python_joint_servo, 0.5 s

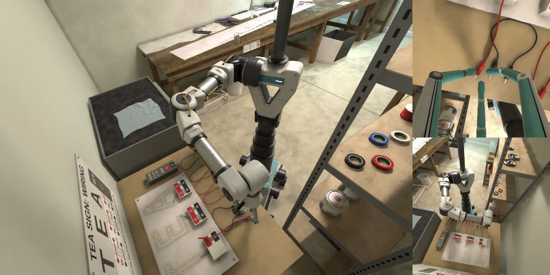R joints 98 9 -105 74 -82 77 20, 547 98 39, 0 0 -100, -71 -70 0, 26, tips 0 -19 200, 16 10 200, -17 10 200. Torso joints 313. Base. Camera 860 178 835, -56 -42 -72, -50 86 -11
arm.servo_j([1.719, 0.151, -1.835, 1.300, -1.423, 1.351, 0.342])
arm.gripper.move(0.026)
arm.move_thumb(0.000, -0.019, 0.200)
arm.move_index(0.016, 0.010, 0.200)
arm.move_middle(-0.017, 0.010, 0.200)
torso.move(0.313)
base.move(0.000, 0.000, 0.000)

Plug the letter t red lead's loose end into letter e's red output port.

arm.servo_j([1.688, 0.144, -1.849, 1.285, -1.441, 1.327, 0.345])
arm.move_index(0.017, 0.009, 0.200)
